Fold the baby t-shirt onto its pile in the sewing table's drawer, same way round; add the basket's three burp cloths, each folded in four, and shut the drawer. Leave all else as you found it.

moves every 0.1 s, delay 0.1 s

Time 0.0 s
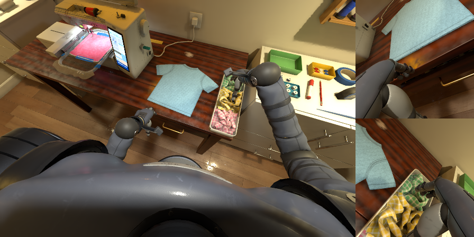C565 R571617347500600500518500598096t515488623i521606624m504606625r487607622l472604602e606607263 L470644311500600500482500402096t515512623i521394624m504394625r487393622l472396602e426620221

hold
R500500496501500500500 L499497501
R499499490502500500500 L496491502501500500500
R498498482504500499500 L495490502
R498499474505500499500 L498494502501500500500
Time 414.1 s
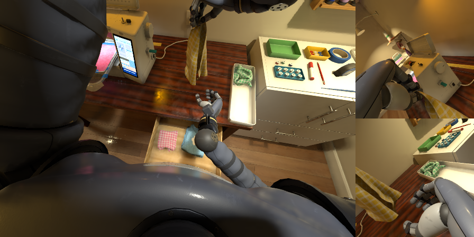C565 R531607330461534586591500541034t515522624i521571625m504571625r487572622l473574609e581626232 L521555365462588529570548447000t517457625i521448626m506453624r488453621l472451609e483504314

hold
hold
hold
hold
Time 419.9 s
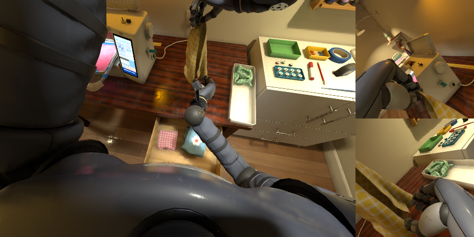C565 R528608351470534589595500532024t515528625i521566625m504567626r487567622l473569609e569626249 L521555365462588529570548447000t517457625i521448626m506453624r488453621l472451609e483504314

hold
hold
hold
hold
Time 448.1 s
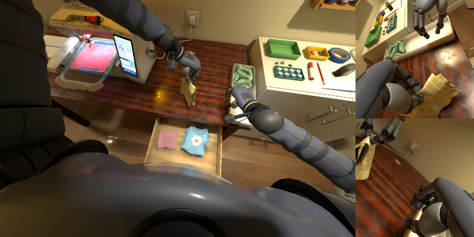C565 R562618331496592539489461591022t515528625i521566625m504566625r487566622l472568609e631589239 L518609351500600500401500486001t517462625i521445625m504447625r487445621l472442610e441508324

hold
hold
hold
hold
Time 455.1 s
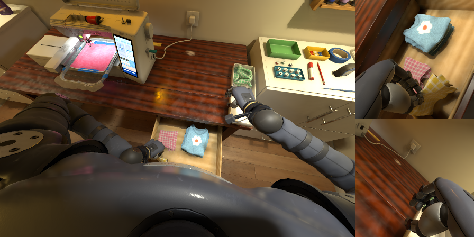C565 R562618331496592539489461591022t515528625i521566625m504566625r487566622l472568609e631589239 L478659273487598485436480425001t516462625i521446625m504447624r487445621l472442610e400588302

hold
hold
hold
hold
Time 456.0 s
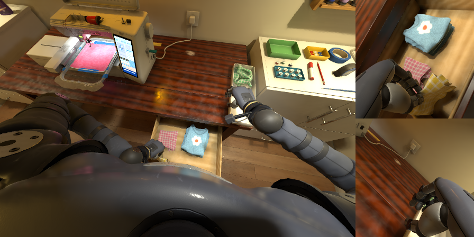C565 R562618331496592539489461591022t515528625i521566625m504566625r487566622l472568609e631589239 L478659274487598485436480425001t516462625i521446625m504447624r487445621l472442610e400588302

hold
hold
hold
L501503501
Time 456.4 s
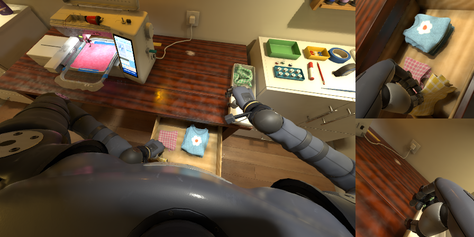C565 R562618331496592539489461591022t515528625i521566625m504566625r487566622l472568609e631589239 L478659273487598485436480425001t516462625i521446625m504447624r487445621l472442610e400588302

L501507502
L502511503
L503514505
L504514510
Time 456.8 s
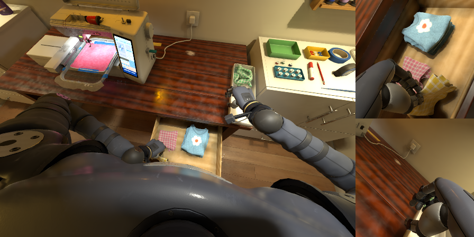C565 R562618331496592539489461591022t515528625i521566625m504566625r487566622l472568609e631589239 L479663275487598485436480425001t516462625i521446625m504447624r487445621l472442610e401589302

L505513516e505498507
L506510521e506495510
L507507523e505494509
L507506522e504494508
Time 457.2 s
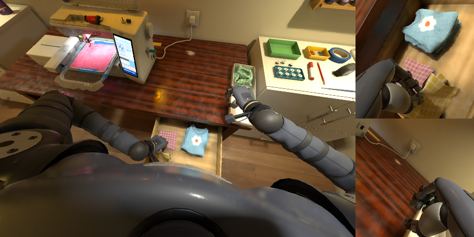C565 R562618331496592539489461591022t515528625i521566625m504566625r487566622l472568609e631589239 L481668282487598485436480425001t516462625i521446625m504447624r487445621l472442610e403588305

L506506522e504494508
L506508522501500499500e504495507
L506510521
L505510521501500499500
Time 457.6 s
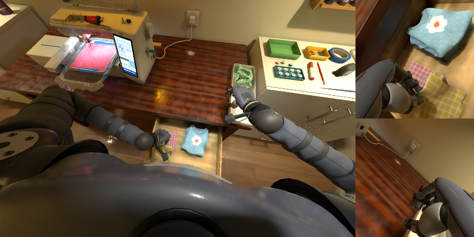C565 R562618331496592539489461591022t515528625i521566625m504566625r487566622l472568609e631589239 L484671292488598485436481425001t516462625i521446625m504447624r487445621l472442610e405586308

L505510521501500499500
L506512520501500499500
L506513519501500499500
L505514518501499499500
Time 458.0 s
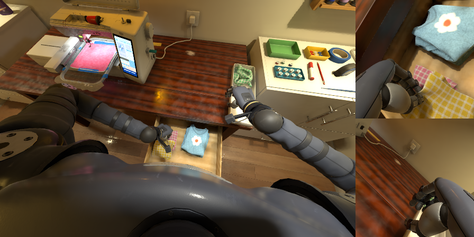C565 R562618331496592539489461591022t515528625i521566625m504566625r487566622l472568609e631589239 L487677301489598487436482425001t516462625i521446625m504447624r487445621l472442610e407586310

L505514518501498499500e509503504
L504515518501498499500
L504516517501498500500
L504514513501498500500
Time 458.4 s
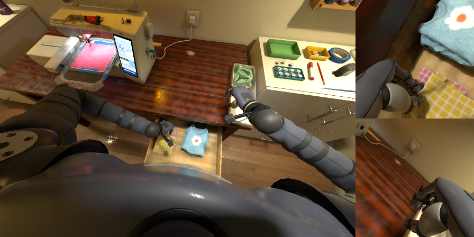C565 R562618331496592539489461591022t515528625i521566625m504566625r487566622l472568609e631589239 L489683309490599487438484423001t516462625i521446625m504447624r487445621l472442610e411587311

L503512511
L502509508501499499500
L501506506
L501503503
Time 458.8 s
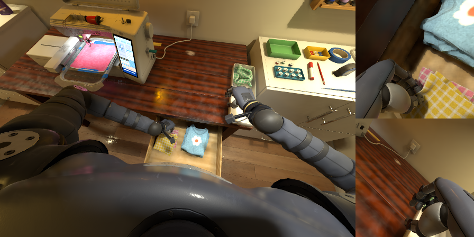C565 R562618331496592539489461591022t515528625i521566625m504566625r487566622l472568609e631589239 L490688314491599488439485422001t516462625i521446625m504447624r487445621l472442610e414590311

L500501501
hold
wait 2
L500501501500499500500
L500503502500498500500
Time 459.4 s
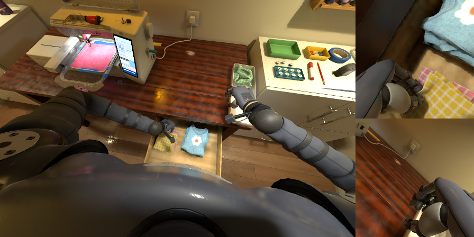C565 R562618331496592539489461591022t515528625i521566625m504566625r487566622l472568609e631589239 L490689314491599488439485422001t516462625i521446625m504447624r487445621l472442610e414590311

L500505503501497499500
L499505504501496499500
L499505503501497500500
L500503502501498500500
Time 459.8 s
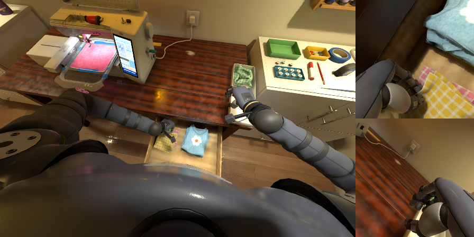C565 R562618331496592539489461591022t515528625i521566625m504566625r487566622l472568609e631589239 L490691316492599489443486419001t516462625i521446625m504447624r487445621l472442610e414592310

L501501501
hold
L500500500
hold
Lt498503499i500494500m500493501r500495500l500496500
Lt498513499i500484500m500484501r501488500l499489500
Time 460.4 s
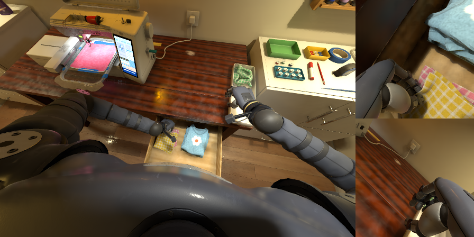C565 R562618331496592539489461591022t515528625i521566625m504566625r487566622l472568609e631589239 L490691316492599489444487418001t516462625i521446625m504447624r487445621l472442610e415593310

Lt498515499i500484500m500484501r500488500l499489500
Lt500509500i500492500m500492500r500492500l501493500
Lt500502500i500499500m500499500
hold
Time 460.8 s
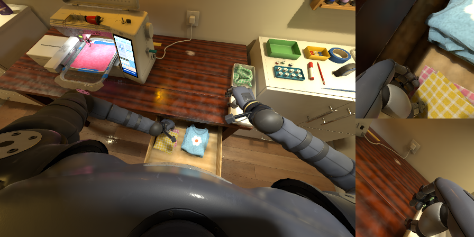C565 R562618331496592539489461591022t515528625i521566625m504566625r487566622l472568609e631589239 L490691316492599489444487418029t514475624i521431625m504431625r487433621l471431610e415593310

Li500501500
L500499500
hold
L500499500
L500499500
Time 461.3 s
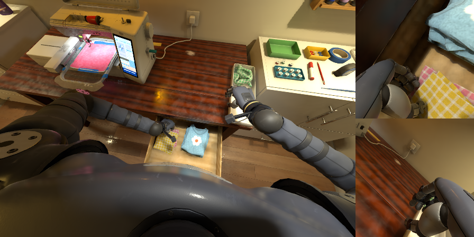C565 R562618331496592539489461591022t515528625i521566625m504566625r487566622l472568609e631589239 L490691316492599489444487418027t515474624i521432625m504432625r487432621l473430610e415593310

L500499500
L500499500
hold
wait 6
L500494500500500499500e499496503
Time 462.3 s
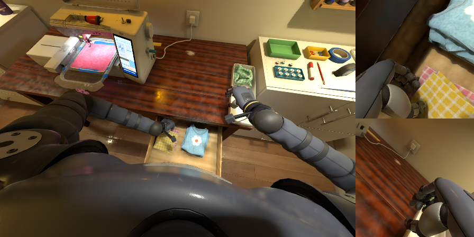C565 R562618331496592539489461591022t515528625i521566625m504566625r487566622l472568609e631589239 L490691316492599489444487418027t515474624i521432625m504432625r487432621l473430610e414592310

L500488499501500499500e496493503
L499482499502500499500e492493500
L498478496503499498500e488492498
L498474489504499497500
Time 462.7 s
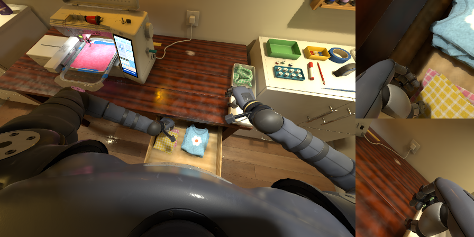C565 R562618331496592539489461591022t515528625i521566625m504566625r487566622l472568609e631589239 L490685316494599492444490418027t515474624i521432625m504432625r487432621l473430610e412590310

L496472482504499497500
L496470480504499497500
L496469482505499497500e486494493
L498467489504501497500e487489498
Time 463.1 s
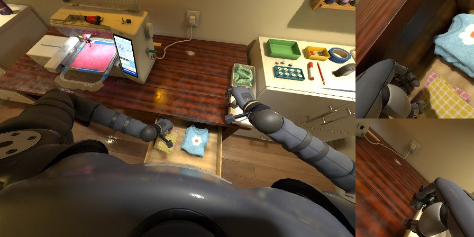C565 R562618331496592539489461591022t515528625i521566625m504566625r487566622l472568609e631589239 L489672309499600498445498416027t515474624i521432625m504432625r487432621l473430610e405588307

L500465496503503498500e488486500
L501464499503504498500e488484501
L501464499503505498500e489483501
L501464499503505497500e488482500
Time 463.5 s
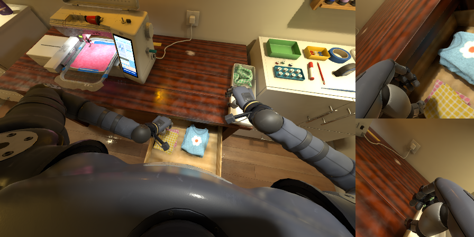C565 R562618331495592539489461591022t515528625i521566625m504566625r487566622l472568609e631589239 L489656307503600504441505419027t515474624i521432625m504432625r487432621l473430610e400582306

L500464500503504497500e489482499
L500465505503504498500e489480500
L500467512502504498500e490477500
L500471519501504499500
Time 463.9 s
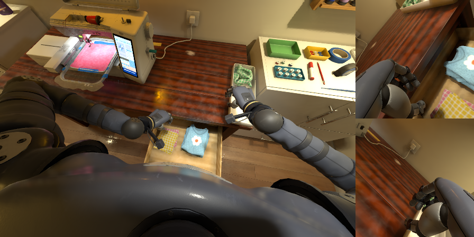C565 R562618331496592539489461591022t515528625i521566625m504566625r487566622l472568609e631589239 L489640309507599508436511424027t515474624i521432625m504432625r487432621l473430610e395573306

L500476526501504499500
L500479530501503499500
L500482531501503499500
L500486528501502499500
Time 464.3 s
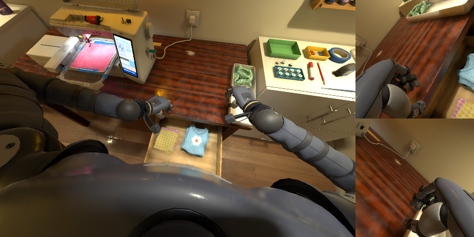C565 R562618331496592539489461591022t515528625i521566625m504566625r487566622l472568609e631589239 L489629321509599509433513427027t515474624i521432625m504432625r487432621l473430610e391563306

L500490524501502499500e498486501
L500493518e500489502
L499495513e499493501
Le500498500
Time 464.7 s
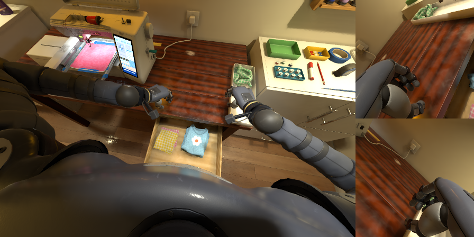C565 R562618331496592539489461591022t515528625i521566625m504566625r487566622l472568609e631589239 L489625330510599510431514429027t515474624i521432625m504432625r487432621l473430610e389556306

L500500502
L500500500
hold
R501500501t500495500i500504500m500504500r500504500l500504500
R504500505499500500500t500488500i500511500m500511500r500511500l500511500
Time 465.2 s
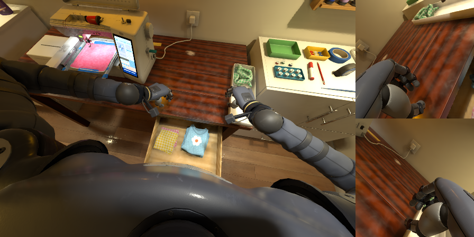C565 R562618331495592539489461591023t515528625i521566625m504566625r487566622l472568609e631589239 L489625331510599510431515429027t515474624i521432625m504432625r487432621l473430610e389556307

R508500510499501500500
R512500515499502500500
R517500521498503500500
R522500527497504500500
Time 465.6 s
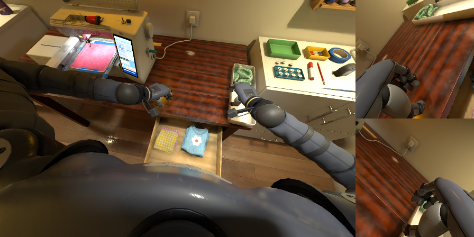C565 R567618336496593537491463592044t515517625i521576625m504577625r487577622l472579609e631588241 L489625331510599510431515429027t515474624i521432625m504432625r487432621l473430610e389556307

R525501531497504500500e501494515
R526502532498504500500e500494516
R527502532498505500500
R528503532497505500500 L500500500
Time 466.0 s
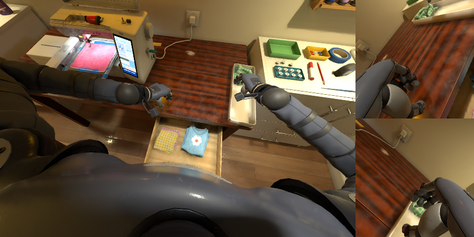C565 R578619350499594533497467594045t515517625i521577625m504577625r487577622l472579609e631586247 L489625331510599510431515429027t515474624i521432625m504432625r487432621l473430610e389556306

R528504531497505500500
R527506531496504500500
R526508530495504500500
R523510526495504500500
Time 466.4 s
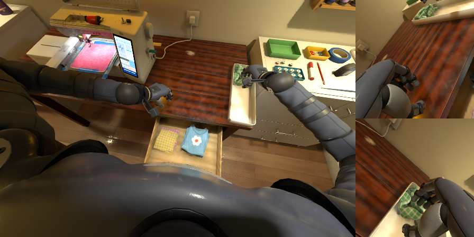C565 R590621364500596527503473596045t515517625i521577625m504577625r487577622l472579609e629585256 L489625331510599510431515429027t515474624i521432625m504432625r487432621l473430610e389556307

R518511520495503500500
R513510514496502500500
R510507509498501499500
R505503505
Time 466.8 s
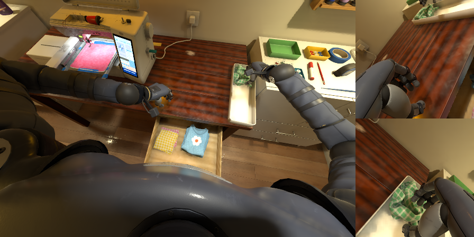C565 R597626372501598520507480598045t515517625i521577625m504577625r487577622l472579609e626585263 L489625331510599510431515429027t515474624i521432625m504432625r487432621l473430610e389556306

R502500501500501500500
R500500500
hold
R500500500
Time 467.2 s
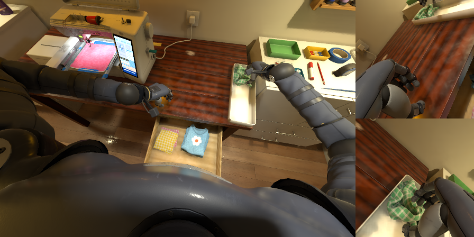C565 R598626373501598520508480598045t515517625i521577625m504577625r487577622l472579609e625585264 L489625331510599510431515429027t515474624i521432625m504432625r487432621l473430610e389556307

hold
R500501501
R500503503499500500500
R500505505498501500500
R499507507497502500500
R500511507496503500500
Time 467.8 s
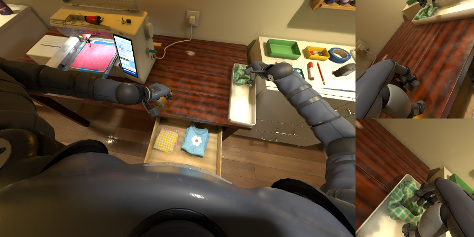C565 R598628374502598518508482598045t515517625i521577625m504577625r487577622l472579609e624586266 L489625331510599510431515429027t515474624i521432625m504432625r487432621l473430610e389556307

R500515507495503501500
R500517505496502501500
R499518503
R499517501
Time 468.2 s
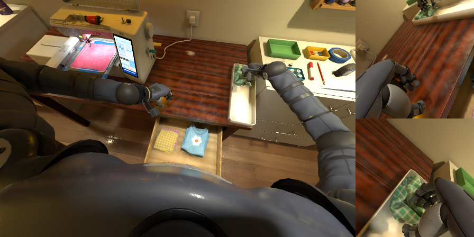C565 R598634377501599512512488599045t515517625i521577625m504577625r487577622l472579609e621587270 L489625331510599510431515429027t515474624i521432625m504432625r487432621l473430610e389556306

R499514500
R501511500e499501500
R500508500
R500505500
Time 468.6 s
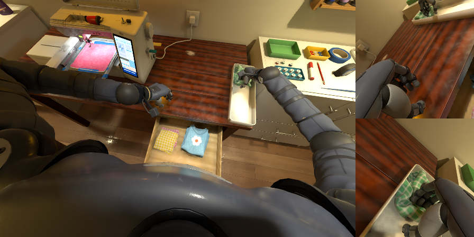C565 R598641377501599512512488599045t515516625i521577625m504577625r487577622l472579609e619589271 L489625331510599510431515429027t515474624i521432625m504432625r487432621l473430610e389556307

hold
hold
hold
Rt500506500i500495500m500495500r500494500l500496500
hold
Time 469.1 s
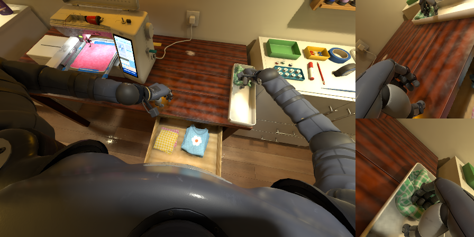C565 R598642377501599512512488599045t515517625i521577625m504577625r487577622l472579609e619590271 L489625331510599510431515429027t515474624i521432625m504432625r487432621l473430610e389556306

Rt500506500m500495500r500494500l500495500
Rt500505500i500496500m500495500r500494500l500495500
Rt500504500i500496500m500495500r500494500l500495500
Rt500504500i500496500m500495500r500494500l500495500
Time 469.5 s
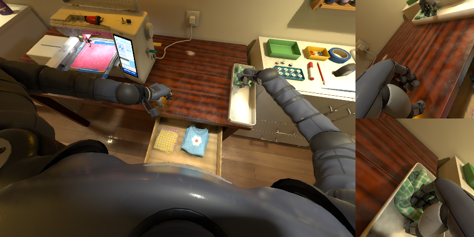C565 R598642377501599512513488599031t515524625i521570625m504570625r487568622l472572609e619590271 L489625331510599510431515429027t515474624i521432625m504432625r487432621l473430610e389556306

Rt500505500i500496500m500495500r500494500l500495500
Rt500505500i500496500m500495500r500494500l501495500
Rt500505500i500496500m500495500r500494500l501494500
Rt500505500i500496500m500495500r500494500l500494500
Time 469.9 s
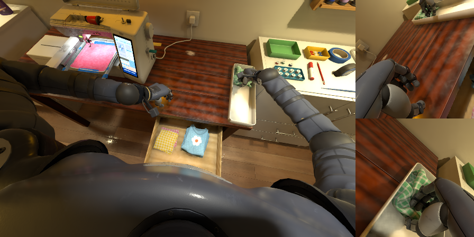C565 R598642377501599512513488599020t515530625i521565625m504564625r487561622l472566609e619590271 L489625331510599510431515429027t515474624i521432625m504432625r487432621l473430610e389556306

Rt500505500i500496500m500495500r500494499l500495500
Rt500505500i500495500m500495500r500494499l500494500
Rt500505500i500495500m500495500r500494500l500494500
Rt500505500i500495500m500495500r500495500l500494500
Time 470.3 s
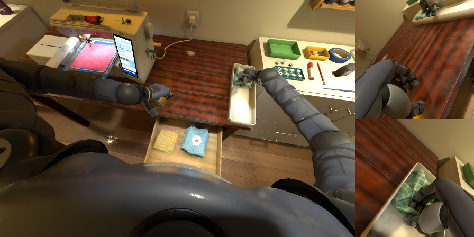C565 R598642377501599512513488599008t515536625i521560625m504558625r487553621l472558610e619590271 L489625331510599510431515429027t515474624i521432625m504432625r487432621l473430610e389556306

Rt500505500i500495500m500494500r500495500l500494500
Rt500506500i500495500m500494500r500496500l500494500
Rt500507500i500495500m500494500
Rt500508499i500494499m500494499
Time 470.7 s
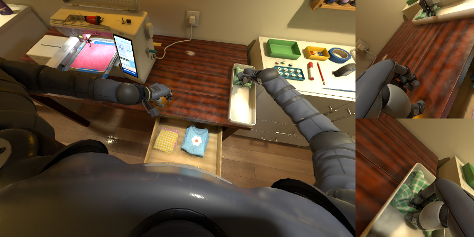C565 R598642377501599512513488599000t515539626i521555626m504552627r487548622l472550610e619590271 L489625331510599510431515429027t515474624i521432625m504432625r487432621l473430610e389556306

Rt499504498i500493498
Rt500513496m501495497
Rt502529490i499487495m501491495
Rt504542481i498481491m501488493
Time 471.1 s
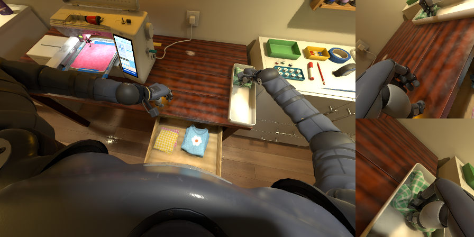C565 R598642377501599512512488599000t515539626i521553626m504551627r487547622l472549610e619590271 L489625331510599510431515429027t515474624i521432625m504432625r487432621l473430610e389556307

Rt505546476i498477489m502486492
hold
Rm504487493
Rt506542477
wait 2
R500494500501500500500 L500500501499500498500t500502500i500497500m500497500r500497500l500497500
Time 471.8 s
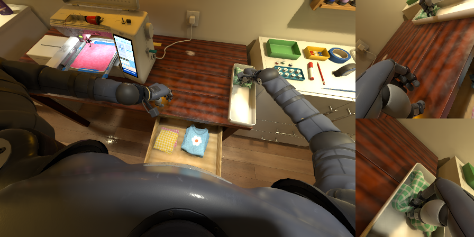C565 R598642377501599512512488599000t514544625i521555627m501550626r487547622l472549610e619590271 L489625331510599510431515429027t515474624i521432625m504432625r487432621l473430610e389556307

R500487500502499499500 L500500503498498497500
R500480499503499499500 L501499504497496496500m500498500
R500473499504499500500 L501499506495495494500
R500466499505498500500 L502498508494494492500
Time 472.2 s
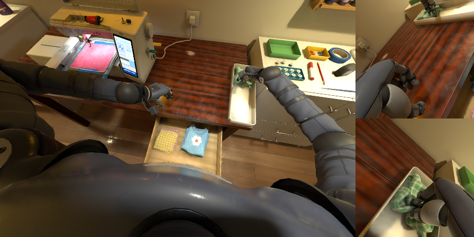C565 R598637377502599514512485598000t514544625i521555627m501550626r487547622l472549610e620588270 L489625332514599508434515427031t514476624i521430625m504430625r487429621l473428610e389556306

R500461498506497499500 L502498508493493491500
R499460498506497499500 L502498508493492491500
R499461497506497500500 L502498508493492491500
R499461496506496500500e513485492 L503498507494492490500
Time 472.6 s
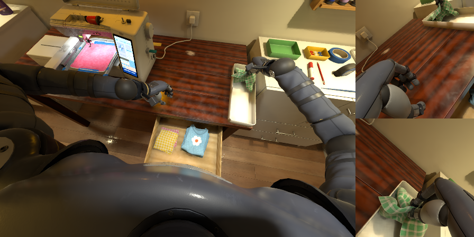C565 R598620377502597523508477597000t514544625i521555627m501550626r487547622l472549610e625584267 L490624335526596500444515419032t514476624i521429625m504430625r487429621l473428610e387557304

R498460494506495500500 L503497507495491490500
R496459492506495500500 L503497506495491490500
R494460491506495501500 L504497506495492490500
R494461490506495501500 L504498506494492490500
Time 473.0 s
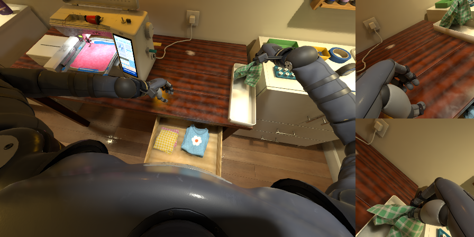C565 R597602374500595532501468595000t514544625i521555627m501550626r487547622l472549610e630578263 L492622338541591496457515411032t514476624i521429625m504430625r487429621l473428610e386560302

R493462489507495500500 L504498506494491490500e500506498
R492465488507495500500 L505497505495491490500e500506498
R491470488506495500500 L505497504495491490500
R490475488505494500500 L504497504495491490500
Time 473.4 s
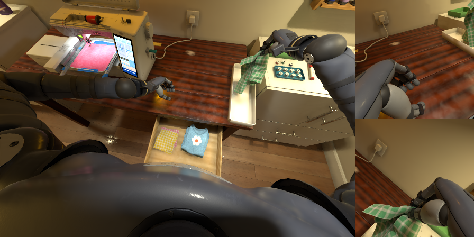C565 R594585370497591542494458591000t514544625i521555627m501550626r487547622l472549610e634573259 L495621341555583495472513405032t514476624i521429625m504430625r487429621l473428610e386563301

R489480489505494501500 L504498505496492489500
R486483490504494501500 L505497504497492489500
R482485490502494501500 L505497503498492489500
R478486491501493500500 L505497503498491488500
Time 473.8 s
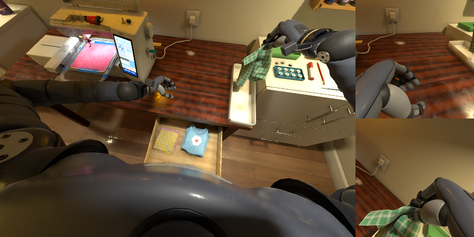C565 R588576365493587548487451586000t514544625i521555626m501550626r487547622l472549610e636570256 L497620343569573498486510401032t514476624i521429625m504430625r487429621l473428610e386568298

R473487491500493500500 L505497503498491488500
R468488491501493500500 L505497503498492488500
R465489492501493501500 L505497503498492488500
R463491492501494501500 L506497502498491489500
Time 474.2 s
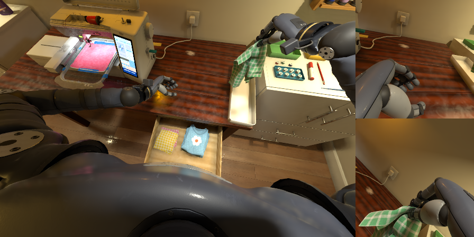C565 R576570361488587548478450584000t514544625i521554626m501550626r487547622l472549610e635569259 L500618345581559505501508400032t514476624i521429625m504430625r487429621l473428610e386576295

R461492492501494501500e492502519 L506497502499491489500e506517495
R460493492501494500500 L506497502499492490500e506517495
R461495493501494500500 L505497502498493490500e506517494
R465497494501495500500 L504497501499494491500e506516493
